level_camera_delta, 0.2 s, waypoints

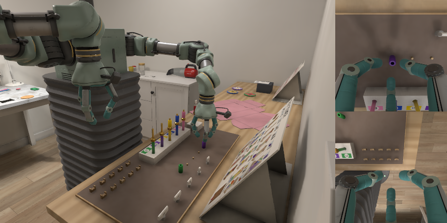R -196 216 540, 1 100 -1, -89 0 -46, 35, tips 0 -26 146, 22 13 146, -23 13 146. L 154 409 795, 0 100 0, -5 0 -100, 39, tips 0 27 146, 24 -13 147, -24 -14 146. Base. Camera 1274, 0 35 94, 100 0 0

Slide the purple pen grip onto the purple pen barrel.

R500500500500500500499t500500500i500500500m500500500 L499515498500500500493t500496500i495502500m504503500 B500500500
